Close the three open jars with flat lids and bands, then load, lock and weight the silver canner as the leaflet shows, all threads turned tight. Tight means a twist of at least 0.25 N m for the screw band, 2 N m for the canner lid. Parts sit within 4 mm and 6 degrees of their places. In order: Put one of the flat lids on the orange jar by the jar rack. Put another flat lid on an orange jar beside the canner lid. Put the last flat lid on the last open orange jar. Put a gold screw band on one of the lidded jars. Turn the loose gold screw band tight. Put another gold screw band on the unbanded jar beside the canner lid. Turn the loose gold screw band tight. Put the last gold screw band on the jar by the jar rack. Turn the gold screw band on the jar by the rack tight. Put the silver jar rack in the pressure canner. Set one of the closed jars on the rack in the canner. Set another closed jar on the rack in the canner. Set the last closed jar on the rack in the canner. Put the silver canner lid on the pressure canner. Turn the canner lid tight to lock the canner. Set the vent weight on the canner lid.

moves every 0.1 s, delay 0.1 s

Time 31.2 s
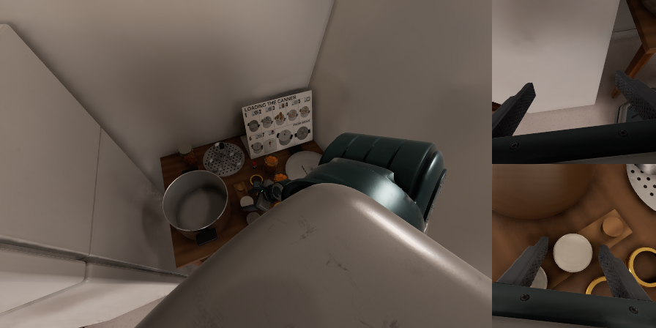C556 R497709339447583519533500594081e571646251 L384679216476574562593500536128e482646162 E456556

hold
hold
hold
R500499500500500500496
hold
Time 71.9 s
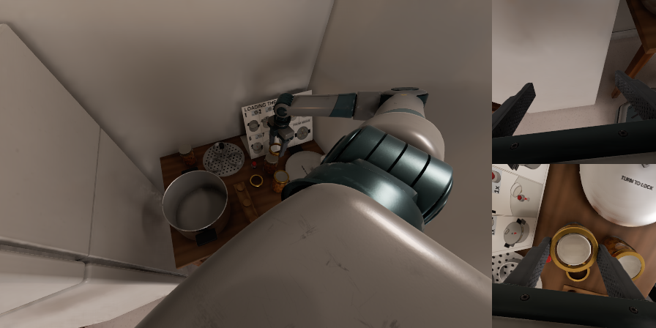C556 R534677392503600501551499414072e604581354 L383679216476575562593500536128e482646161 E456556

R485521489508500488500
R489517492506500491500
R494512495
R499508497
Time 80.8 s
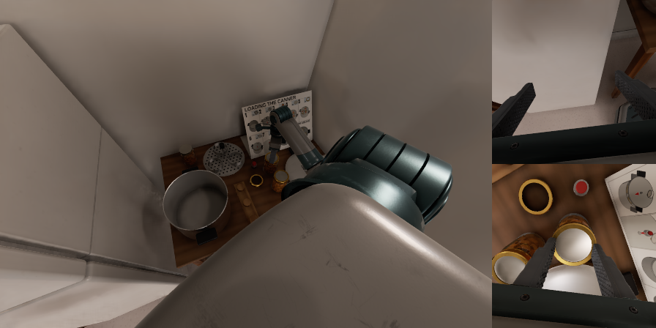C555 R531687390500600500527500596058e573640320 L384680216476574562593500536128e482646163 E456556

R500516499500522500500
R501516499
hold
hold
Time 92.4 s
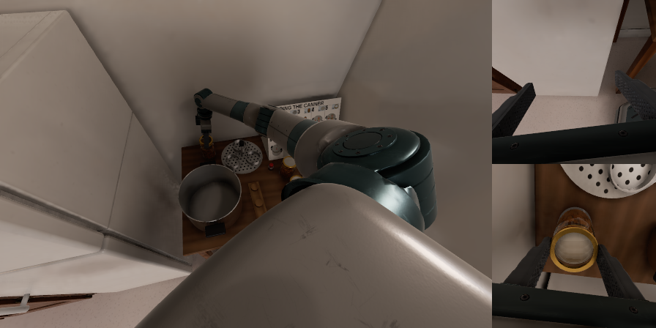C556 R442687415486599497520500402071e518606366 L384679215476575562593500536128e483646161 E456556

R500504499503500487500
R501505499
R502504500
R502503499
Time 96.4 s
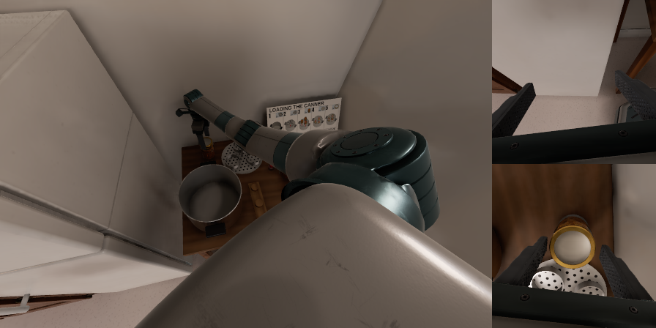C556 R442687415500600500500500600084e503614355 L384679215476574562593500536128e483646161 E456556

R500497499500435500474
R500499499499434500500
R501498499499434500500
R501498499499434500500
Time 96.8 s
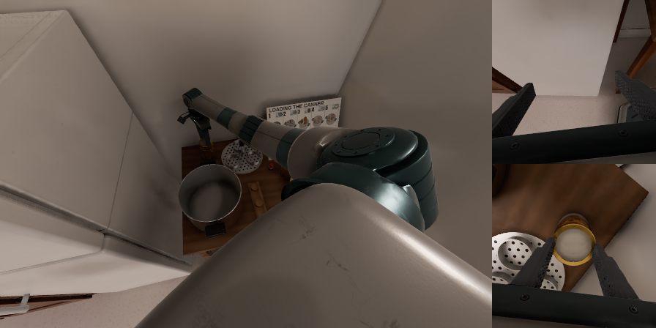C556 R442686415500600501432500574058e506611359 L384679215476575562593500536128e483646161 E456556

R501498499500434500500
R501498499500434500500
R501499499500434500500
R500499499500433500500
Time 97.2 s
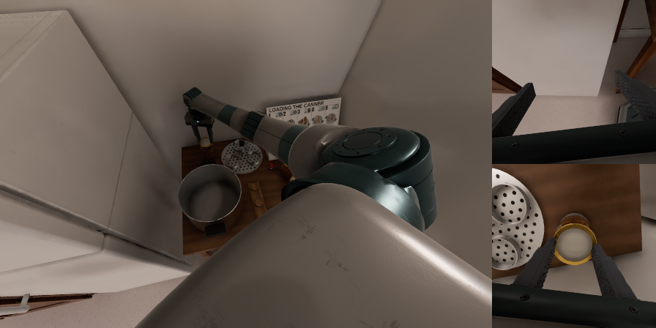C556 R442685415500600500400500505058e508609361 L384679215476574562593500536128e483646161 E456556

R500499499500433500500
R500498499500434500500e502488508
R501498499499434500500
R501498499499434500500
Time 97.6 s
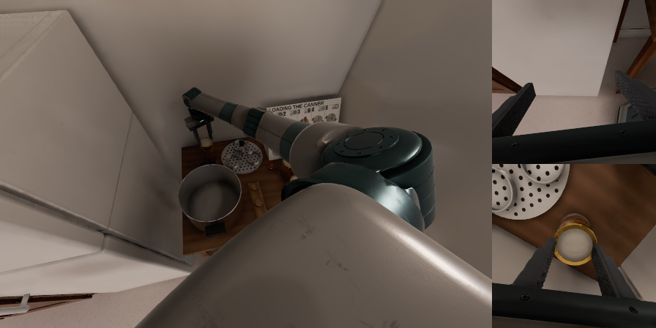C556 R442685415500600501426500433058e509606364 L384679215476575562593500536128e483646161 E456556

R501499499500435500500
R501502499500442500500
R501504499500453500500
R500506499500470500500
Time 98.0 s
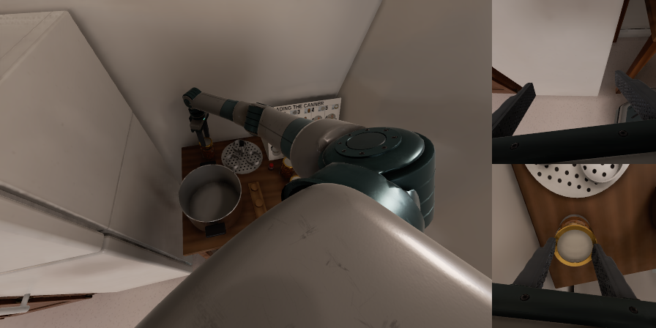C556 R442686415500600500491500400058e510603366 L384680215476574562593500536128e483646161 E456556

R500508499500487500500
R500510498500507500500
R500512498500524500500
R500515498500540500500
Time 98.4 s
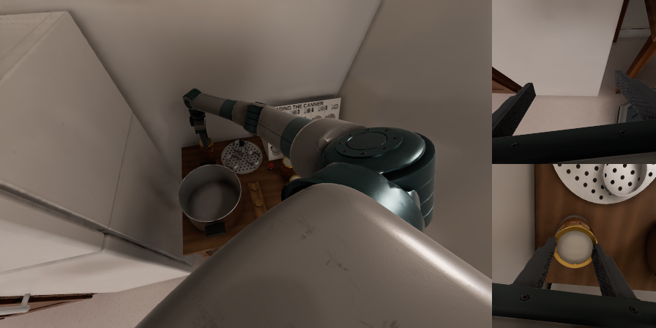C556 R441687416500600500514500401058e508603367 L384680216476574562593500536128e482646162 E456556

R500516498500552500500
R500517499500559500500
R500517499500562500500
R500517499500562500500e497510493
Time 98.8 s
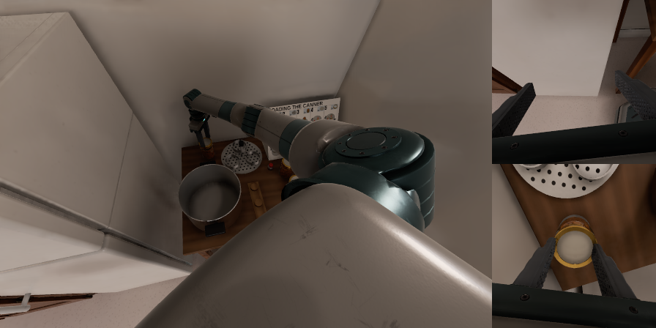C555 R441687416500600500463500407058e506604366 L383680216476574562593500536128e482646163 E456556

R500517499500563500500
R500517499500563500500
R500517500500563500500
R500517500500562500500
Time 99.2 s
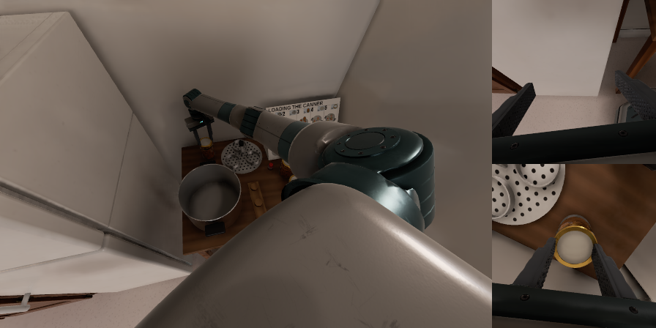C555 R441687416500600500407500462058e505606364 L383679216476574562593500536128e482646163 E456556

R500517500501562500500
R500517500501562500500
R500517500501562501500
R501516501500555501500
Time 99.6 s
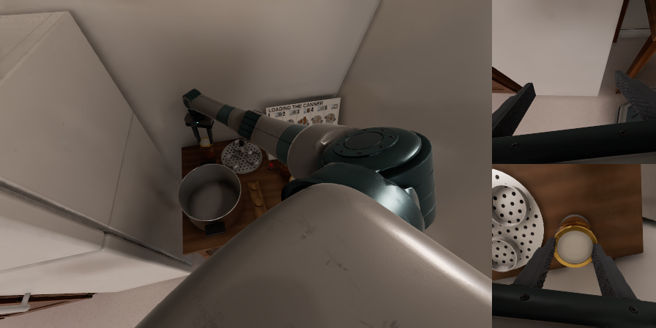C555 R441687416501600500403501523058e504608362 L383679216476574562593500536128e482646163 E456556

R501516501500547501500
R501516501500537500500e497506494
R501516501501532500500e499505495
R501516501501532500500
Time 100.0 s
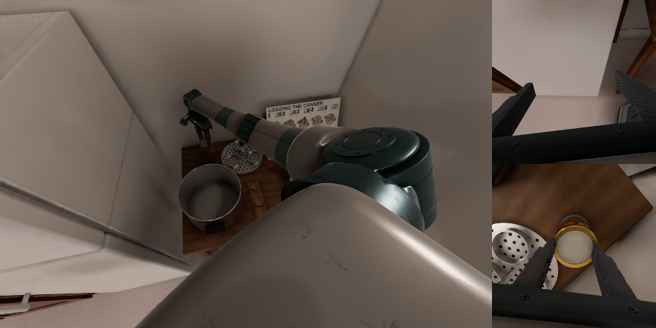C555 R441687416500600499431501572058e503610361 L384679216476574562593500536128e482646163 E456556

R501516501501536500500
R501516501500540500500
R502516501500541500500
R502516501501542500500
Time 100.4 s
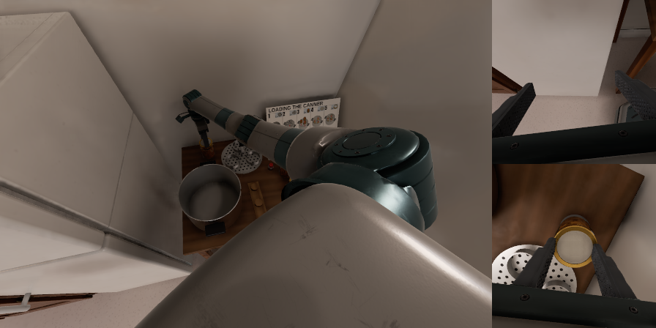C555 R441687416500600500463501593058e502611360 L384680216476574562593500536128e482646163 E456556

R505516501500541500500
R505516499500537500500
R505516498500531500500
R504516497500520499500
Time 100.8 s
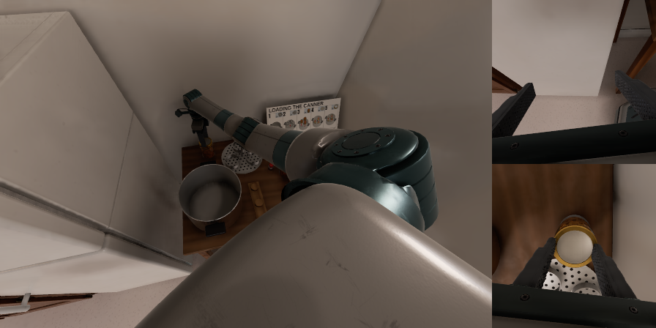C556 R441687416499600500508500600058e501612357 L384680216476574562593500536128e482646162 E456556

hold
hold
hold
hold
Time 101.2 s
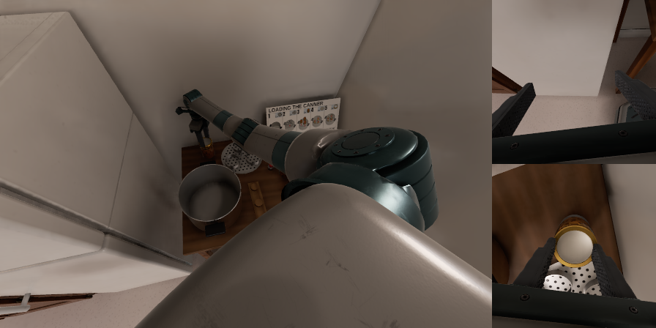C556 R441687416500600500523500597058e500612357 L384680216476574562593500536128e482646162 E456556

R504518497500505500500
R504519497500507500500
R503520497500510500500
R503521498500512499500
R503521498500514499500
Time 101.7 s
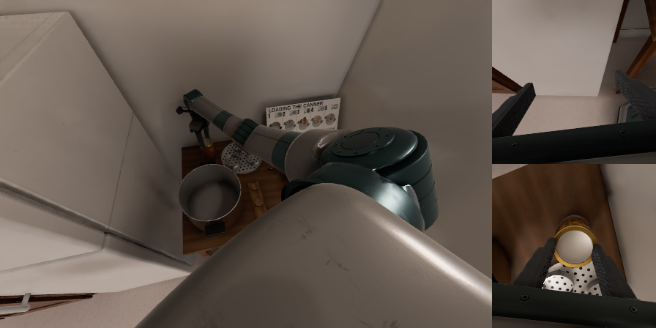C555 R440687417499600500527500596058e500613357 L384680216476574562593500536128e482646163 E456556

R503521498500514499500
hold
R504521498500507499500
hold
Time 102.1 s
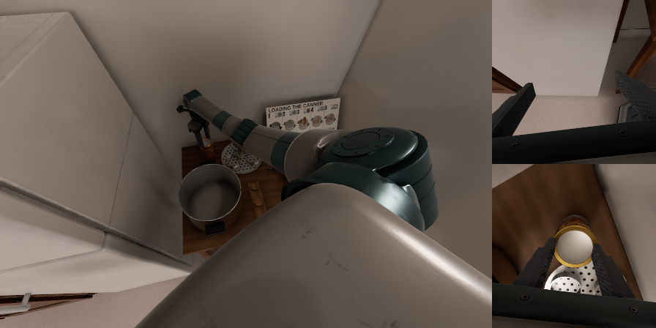C555 R440687417500600500538500592058e499613357 L384680216476574563593500536128e482646163 E456556

hold
hold
R502511498
R501500499500503500500
R501489498500502501500e511505502
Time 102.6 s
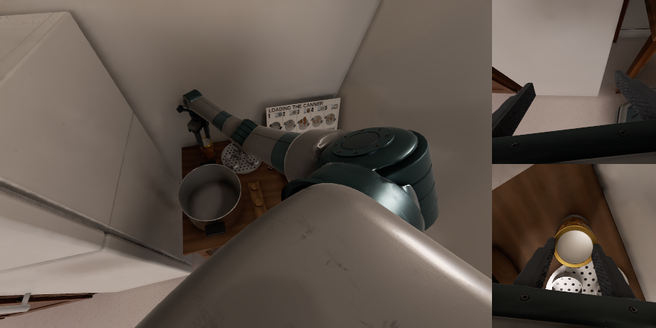C555 R440687416500600500539500592058e499613356 L384680216476574562593500536128e482646162 E456556

R501476497501500504500
R506463494502497509500
R512455489503495514500
R520458484504494519500
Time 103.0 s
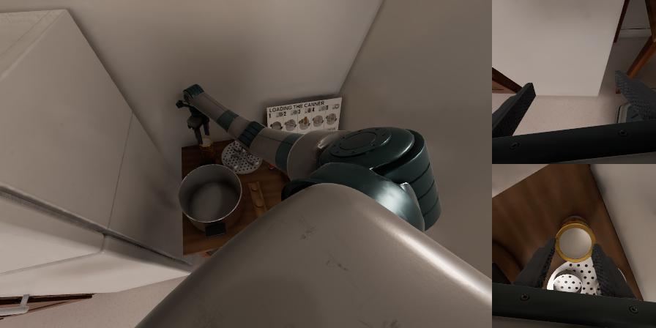C556 R442679414494600501538501593058e506616355 L384679215476575562593500536128e483646160 E456556

R525463480505493523500
R530473476506492525500
R533480474507492527500e581534467
R534489472508492527500
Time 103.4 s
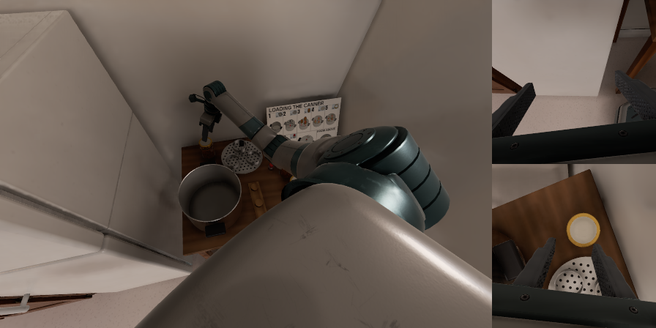C556 R449668408468595506529503596058e528627350 L384679215476574562593500536128e483646161 E456556

R535495472508492527500
R532502474508493524500
R526508480506495520500
R517509487505497513500
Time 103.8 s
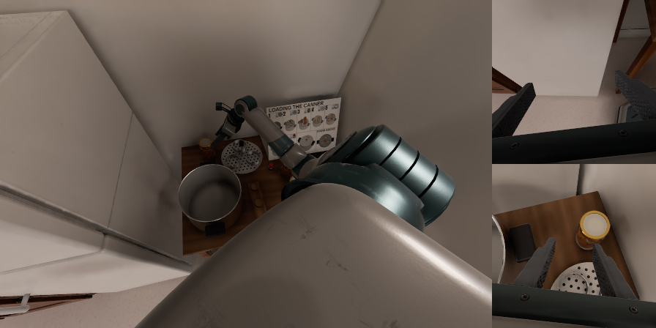C556 R460667399441580510519501598058e553637336 L384679216476574562593500536128e482646161 E456556

R509506494502499507500
R503502497501500503500
hold
hold
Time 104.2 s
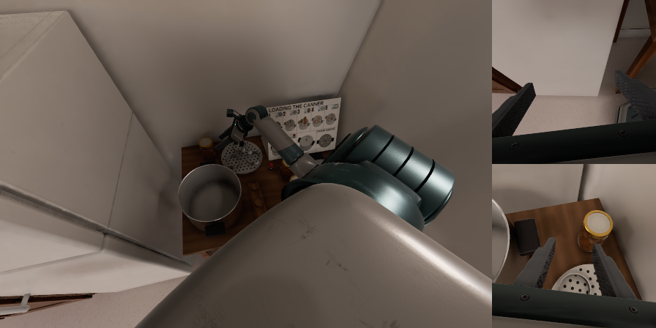C556 R463669397434574512518500598058e562640327 L384679216476575562593500536128e482646161 E456556

hold
hold
hold
B496502500
B485507501
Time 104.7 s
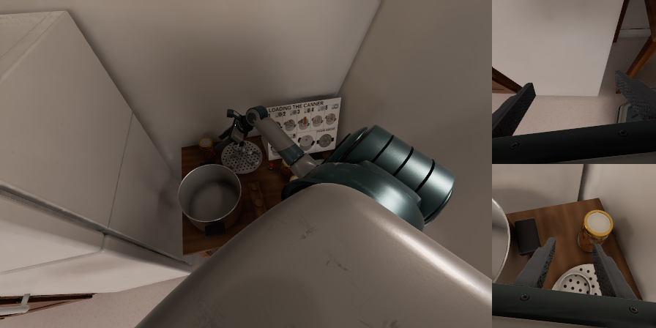C556 R463669397434574512518500598058e562640327 L384679216476575562593500536128e482646161 E456556

B470513501
B458519500
B450522500
B448524500
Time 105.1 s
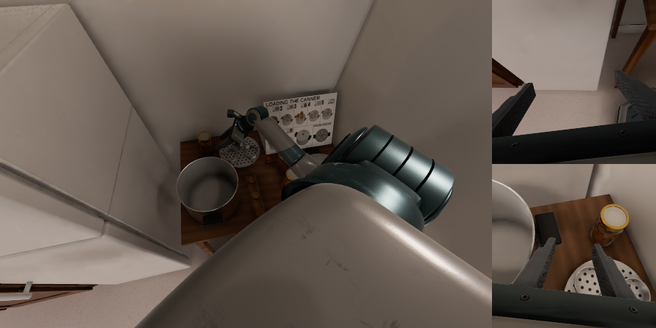C556 R464669395434574512518500598058e562640328 L384679214476575562593500536128e482645162 E456556

B451522500
B459518500
B471512501
B486506500
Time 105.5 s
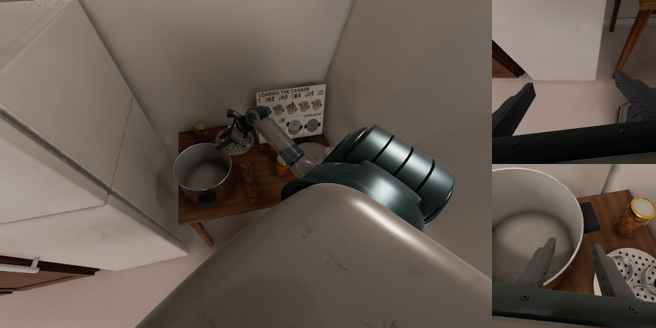C555 R463668398434574512518500598058e561640331 L383679217476574563593500536128e481646165 E456556

hold
hold
R499502502
hold
